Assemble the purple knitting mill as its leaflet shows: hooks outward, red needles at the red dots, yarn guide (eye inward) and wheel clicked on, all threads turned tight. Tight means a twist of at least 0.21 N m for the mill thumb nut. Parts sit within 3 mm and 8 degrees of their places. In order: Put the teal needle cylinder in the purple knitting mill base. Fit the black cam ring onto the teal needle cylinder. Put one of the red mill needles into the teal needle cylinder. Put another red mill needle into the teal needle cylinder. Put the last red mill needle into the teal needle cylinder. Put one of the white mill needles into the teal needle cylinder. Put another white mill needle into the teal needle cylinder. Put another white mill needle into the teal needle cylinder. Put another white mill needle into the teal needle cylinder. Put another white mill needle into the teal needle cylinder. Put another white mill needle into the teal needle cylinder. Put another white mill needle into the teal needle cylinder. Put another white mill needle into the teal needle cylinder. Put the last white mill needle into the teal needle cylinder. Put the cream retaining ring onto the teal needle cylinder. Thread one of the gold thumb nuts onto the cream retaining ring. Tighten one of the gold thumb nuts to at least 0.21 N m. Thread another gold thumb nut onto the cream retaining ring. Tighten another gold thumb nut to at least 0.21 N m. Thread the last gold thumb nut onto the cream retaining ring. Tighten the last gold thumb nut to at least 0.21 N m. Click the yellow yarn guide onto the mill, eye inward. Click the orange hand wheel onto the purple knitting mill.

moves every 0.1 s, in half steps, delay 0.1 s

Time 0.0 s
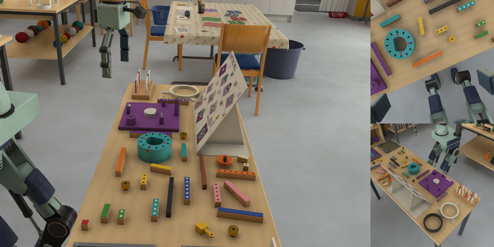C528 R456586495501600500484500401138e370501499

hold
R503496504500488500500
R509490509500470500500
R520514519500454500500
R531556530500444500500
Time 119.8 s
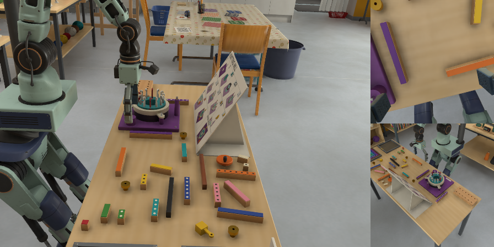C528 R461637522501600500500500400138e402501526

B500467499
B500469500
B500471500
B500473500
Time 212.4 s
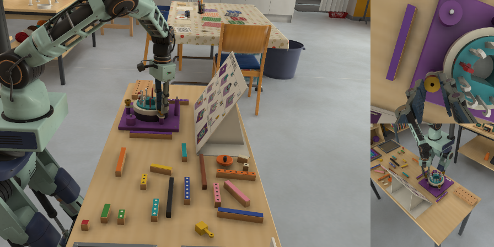C528 R485648569501600501461500592025e457535498

R500502498500608500500
R500502498500608500500
R500502498498608500500
R500502498498606500500
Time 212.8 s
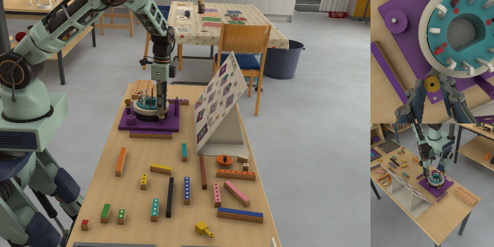C528 R485648569501600501539499592025e451529504

R500502498498608500500
R500502498498608500500
R500502498498608500500e483486526
R500502498500606500500
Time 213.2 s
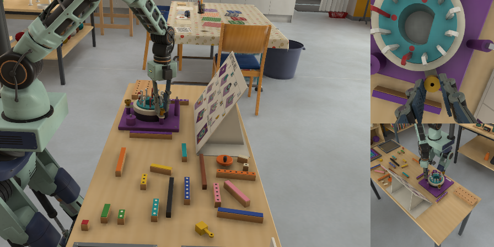C528 R485648569501600501594499535025e447525510

R500502498500606500500
R500502498498608500500
R502502498498608500500
R502502498500608500500
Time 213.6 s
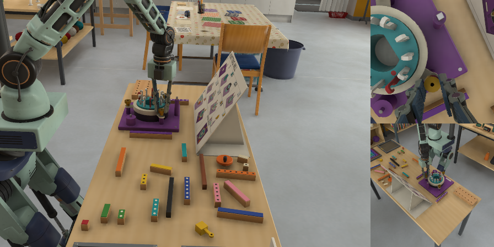C528 R485649569501600501590499457025e442522517

R502502498500606500500
R502502498498606500500
R502502498498606500500
R502502498500606500500
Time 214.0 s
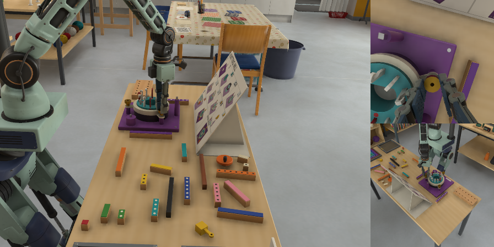C528 R485649569501600500531500405025e438520523

R502502498500606500500
R502502498498606500500
R502502498498608498500
R502502498498608498500
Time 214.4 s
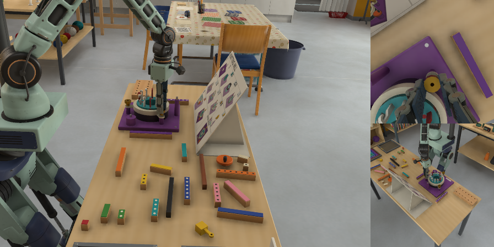C528 R485649569500600501445501417025e434520529

R502502498498608498500
R502502498500606498500
R502502498500606498500e485502522
R504500498498608500500
